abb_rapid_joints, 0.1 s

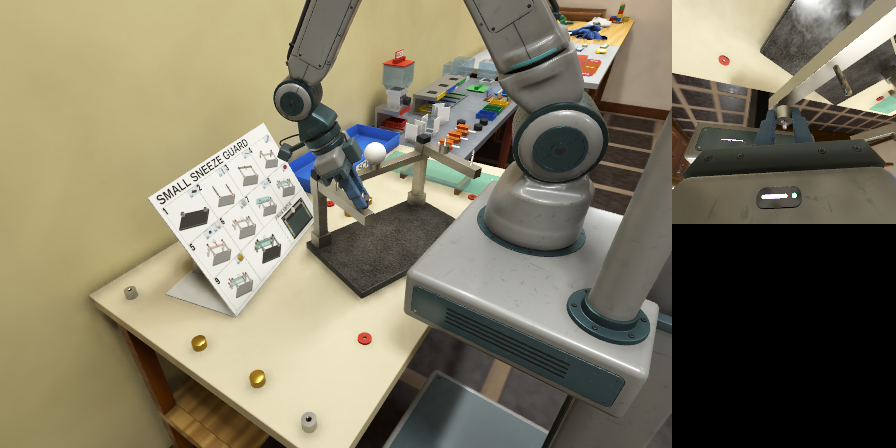R joints -18 28 -1 125 -7 55 -4, 351 68 224, -42 -24 -88, 45 -89 3, 22. Torso joints 607. Base. Camera -33 638 630, 51 -65 -56, -80 -61 -2
MoveAbsJ [-18.1,28.0,-0.5,125.3,-7.0,55.2,-3.5], vmax, fine, tool0;
g_MoveTo 22.3;
Set_torso [607.4];
Set_base [0.0,0.0,0.0];

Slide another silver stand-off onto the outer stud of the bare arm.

MoveAbsJ [-18.0,28.9,-0.6,125.6,-7.1,53.9,-3.4], vmax, fine, tool0;
g_MoveTo 0.3;
